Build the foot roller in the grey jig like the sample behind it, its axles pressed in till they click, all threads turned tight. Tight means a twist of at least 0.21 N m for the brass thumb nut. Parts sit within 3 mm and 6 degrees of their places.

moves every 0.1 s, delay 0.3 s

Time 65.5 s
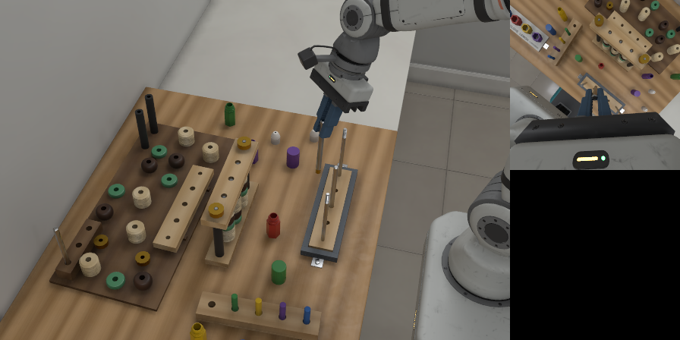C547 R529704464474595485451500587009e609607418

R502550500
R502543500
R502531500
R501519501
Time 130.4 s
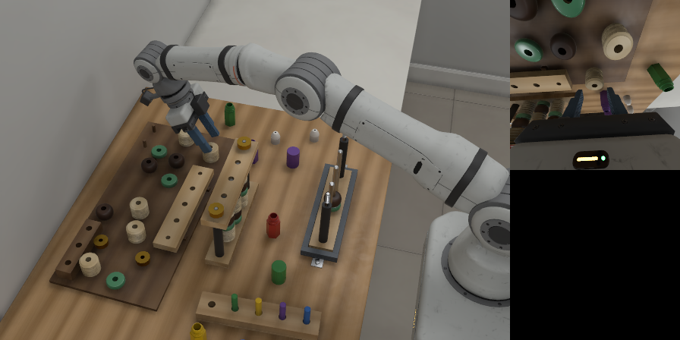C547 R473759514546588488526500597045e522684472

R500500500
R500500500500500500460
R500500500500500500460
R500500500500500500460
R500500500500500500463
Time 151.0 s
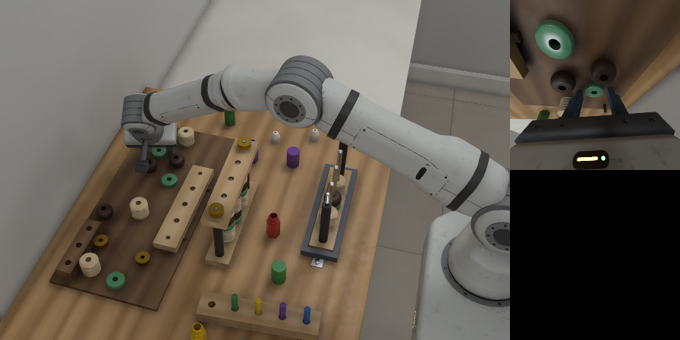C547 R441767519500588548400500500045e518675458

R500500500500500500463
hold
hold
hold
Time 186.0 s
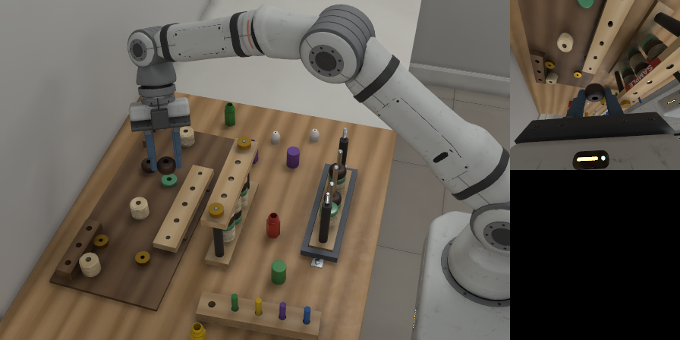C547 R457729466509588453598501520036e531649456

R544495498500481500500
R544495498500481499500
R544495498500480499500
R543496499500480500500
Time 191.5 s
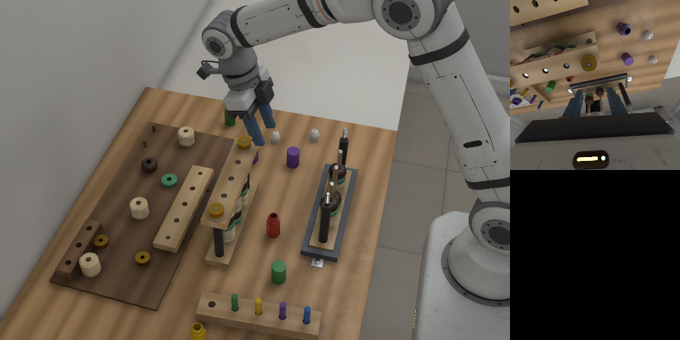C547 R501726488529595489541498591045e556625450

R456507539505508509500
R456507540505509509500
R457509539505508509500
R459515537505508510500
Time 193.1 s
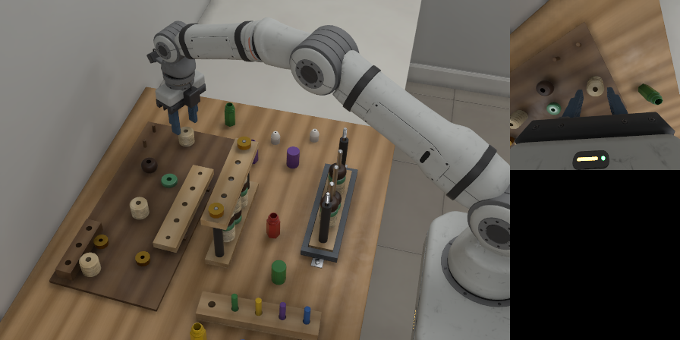C547 R457757527500600500565500576045e529672475

R500503500
R500507500
R500514500
R501517500
R501515500
R500510500
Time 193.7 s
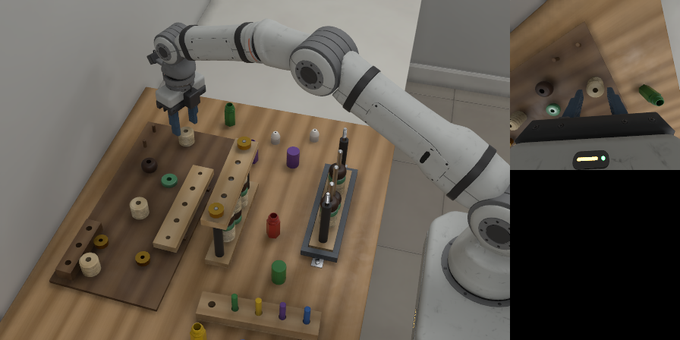C547 R457759527500600500565500576045e529672475

R500505500
hold
hold
R500499500500500500460
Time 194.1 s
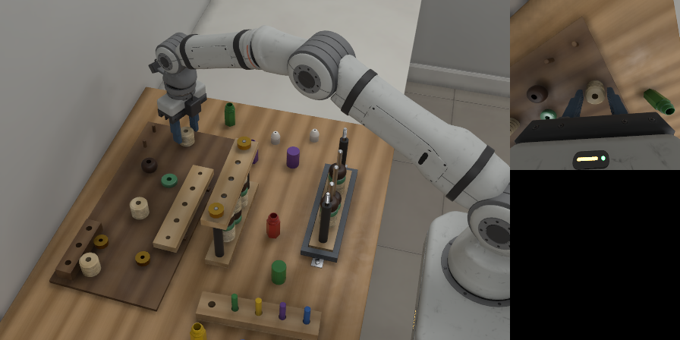C547 R457765527500600500565500576045e528675476

R500500500500500500460
R500500500500500500460
R500500500500500500460
hold
hold
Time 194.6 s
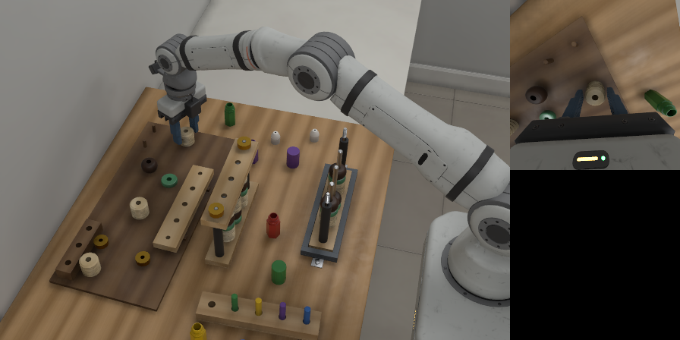C547 R457765527500600500565500576041e528675476

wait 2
R500494500
R501486500
R502472499500501500500
R505462497500502500500
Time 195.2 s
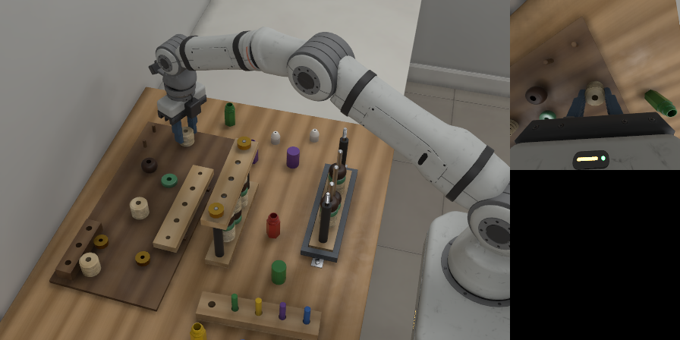C547 R457765527500600500565500576034e528676476

R510453493500502500500
R517451489500503500500
R526453483500505500500
R534460478500507500500
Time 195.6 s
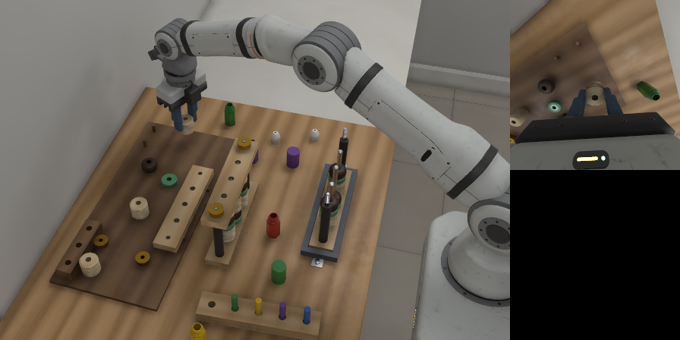C547 R458753527500600500566500575034e530669475

R540469474500508499500
R543477472500508499500
R545483470499507499500
R546486470499507500500
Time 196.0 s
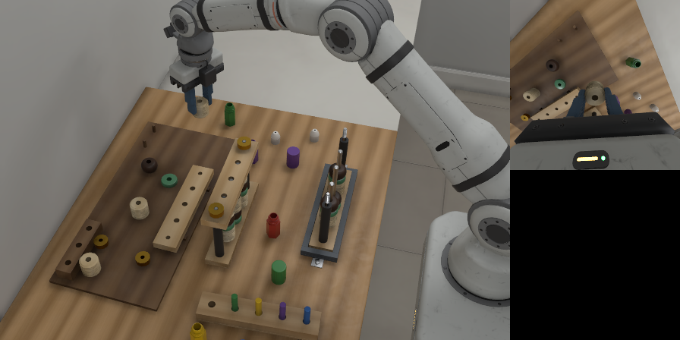C547 R469735519499600500572500570034e539648468

R547487470500507500500
R547487469500507499500
R546487469499507499500
R546487470499507499500
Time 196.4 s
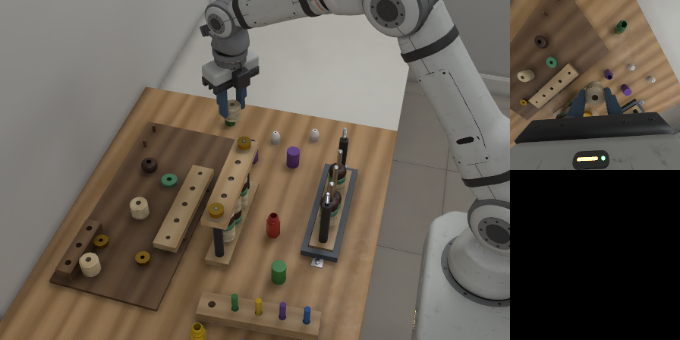C547 R488728507499600500579500562034e554630458

R546487470500506500500
R546487469500506500500
R546488469500507499500
R545491471499507499500
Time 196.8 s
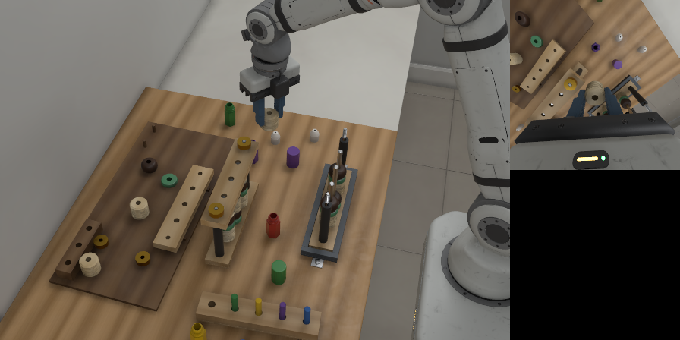C547 R507722494500600500584500554034e570617447

R540498474499506499500
R534507478500505499500
R527519484500503499500
R522526488
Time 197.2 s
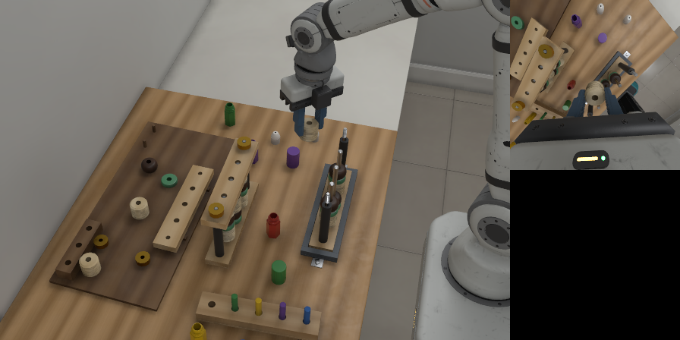C547 R527718482499600500589500546034e587610435

R514523492
R508516496
R503508498
hold
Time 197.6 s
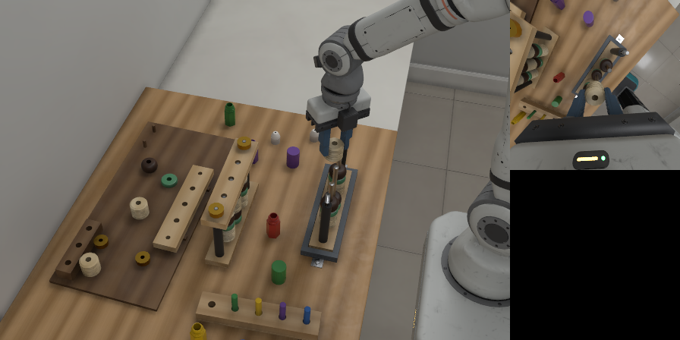C547 R537726475500600500591500542034e593608430

hold
hold
hold
hold
R499500501
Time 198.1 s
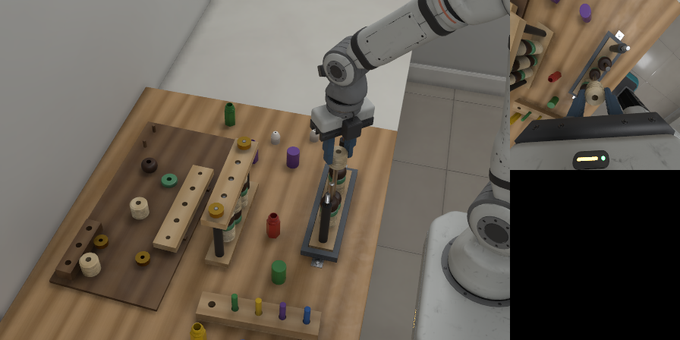C547 R539729475500600500591500542034e592608431

hold
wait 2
R501503499
R501507499
R501513500
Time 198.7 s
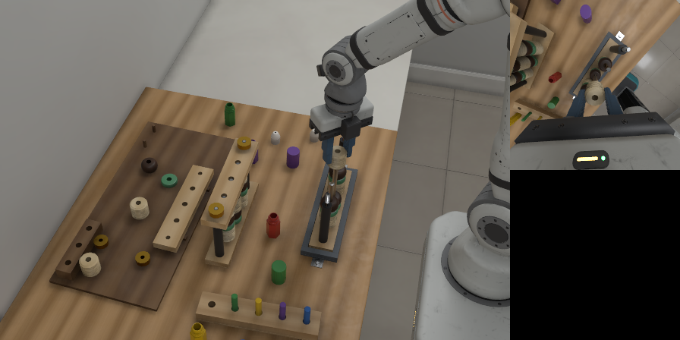C547 R538730475500600500591500542034e592608431

R501518500
R501526500
R500534500
R500536500
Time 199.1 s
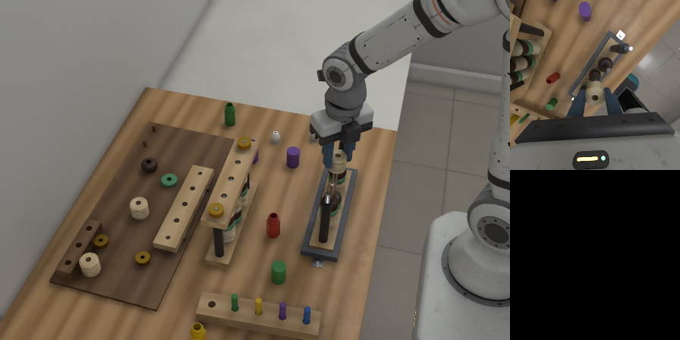C547 R539733475500600500591500542034e590609432

R500532500
R501523500
R501514500500500500510
R501506499500500500506
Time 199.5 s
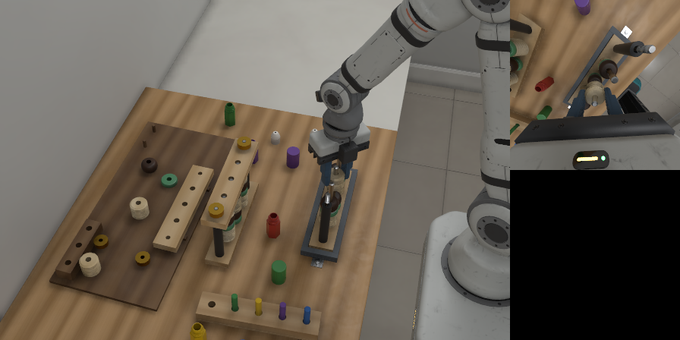C547 R539747475500600500591500542034e582612440

hold
R500500500
hold
hold
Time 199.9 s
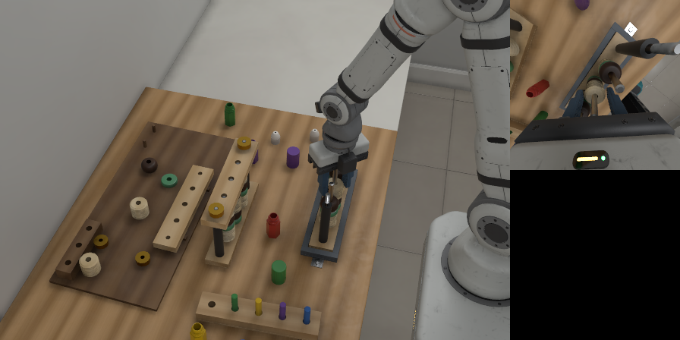C547 R539753475500600500591500542044e576614444

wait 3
R500494500
R500487500
R500474500
R499464500
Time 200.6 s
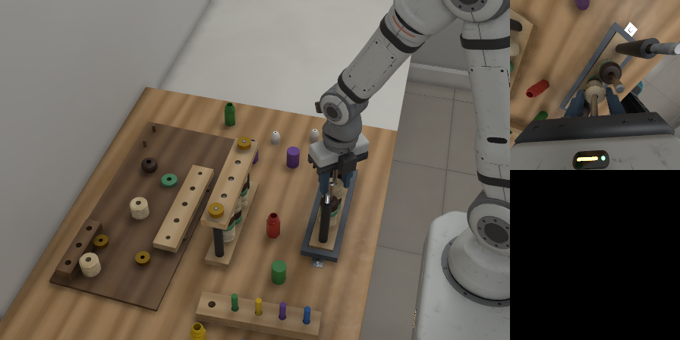C547 R539753475500600500591500543040e576614444

R497455501
R492452502500499500500
R480457506500493500500
R466467509500488500500
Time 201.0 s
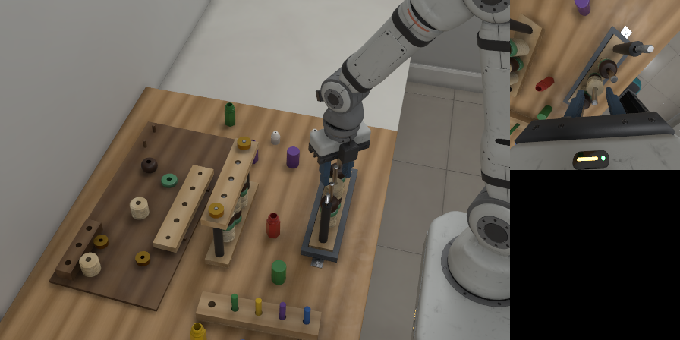C547 R539743475500600500591500542040e584611438

R455482513499485500500
R449495515499486500505
R448503517500487500500
R447506517500487500500
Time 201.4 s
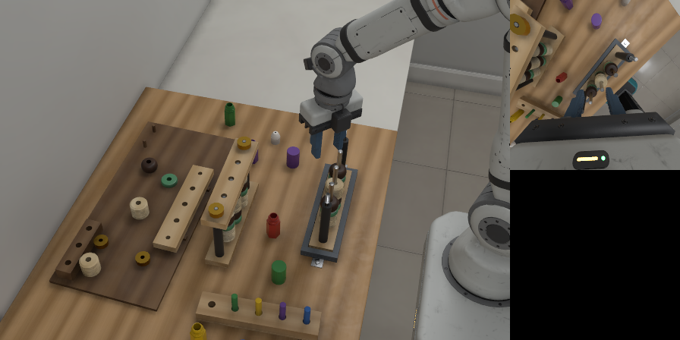C547 R531725477500600500586500550040e590609432

R448507516500487501500
R447508516500487501500
R448507517500487501500
R448507517500487501500
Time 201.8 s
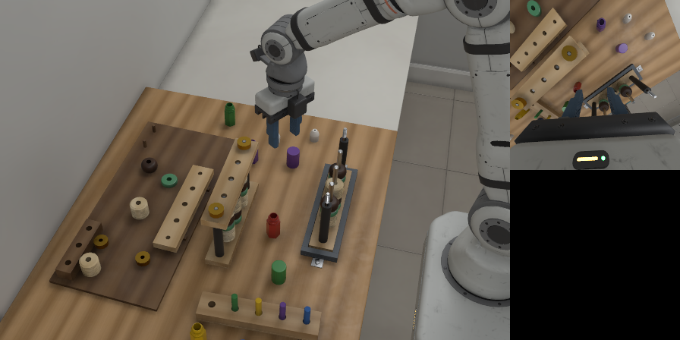C547 R507725484501600500573500568045e570616443

R448507516500488501500
R448507516501488501500
R447507516501487501500
R448507516500487500500
